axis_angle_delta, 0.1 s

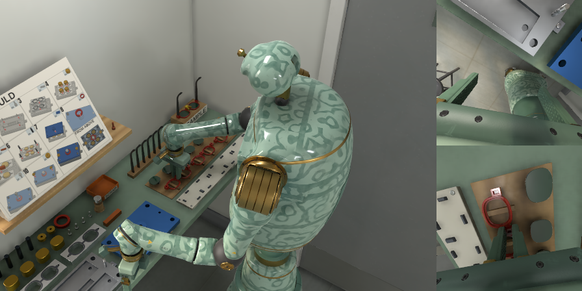R 429 -256 856, 0 -1 -100, 95 -32 0, 12. L 387 264 910, 0 0 -100, 0 -100 0, 110. Base. Camera -93 1138 2321, 18 -73 -66, -97 -26 1

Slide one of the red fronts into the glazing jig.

right position: -1.7 0.5 0.7; gripper: 0.0
left position: 0.0 0.0 0.0
base: 0.0 0.0 0.0
